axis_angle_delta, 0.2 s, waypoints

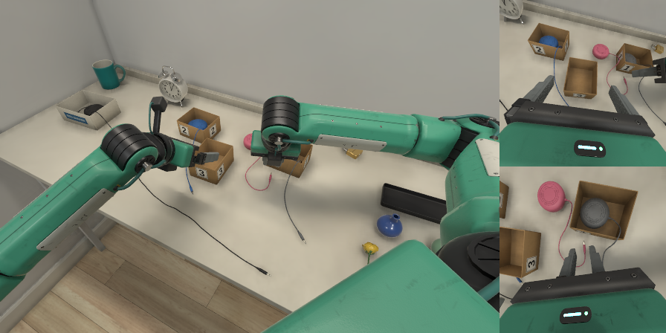R 537 -333 856, 34 -20 -92, -57 -82 -3, 26. L 624 -152 906, 45 -63 -63, -81 -59 1, 110. Camera 126 -41 1352, 61 -33 -72, -48 -88 0

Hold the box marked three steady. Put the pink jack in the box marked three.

right position: 0.0 0.0 0.0
left position: 0.5 -1.2 -2.3; rotation: 0.35 0.08 0.94 1.7
